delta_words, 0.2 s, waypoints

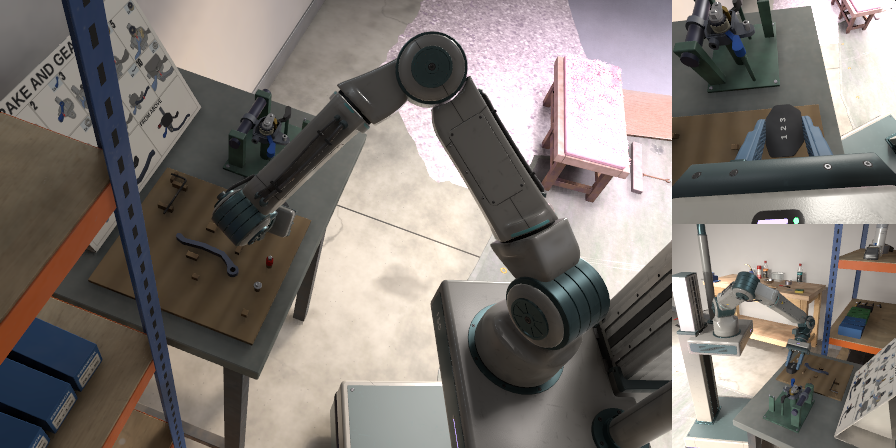R 14 940 703, 23 74 64, 94 0 -34, 45. Base. Camera 1861, 11 80 58, 99 -14 0

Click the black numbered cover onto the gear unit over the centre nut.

R left 4 up 29 away 36 tipaway 0 close 10 B500500500
